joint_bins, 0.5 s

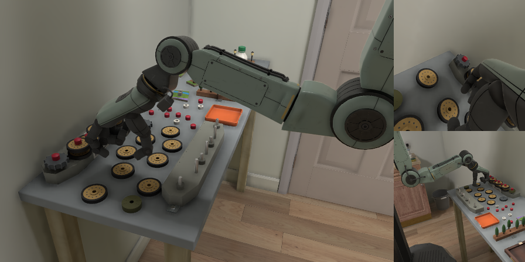R joints -14 0 104 12 -69 -19, 541 179 782, 0 0 -100, 84 55 0, 35, tips 21 19 135, 20 93 137, 8 52 90, -14 49 79. Torso joints 654. Base. Camera 66 562 1198, 50 -70 -51, -80 -59 3

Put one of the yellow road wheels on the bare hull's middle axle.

128 126 109 130 148 123 77 128 129 126 128 128 127 128 128 128 128 128 128 128 128 128 128
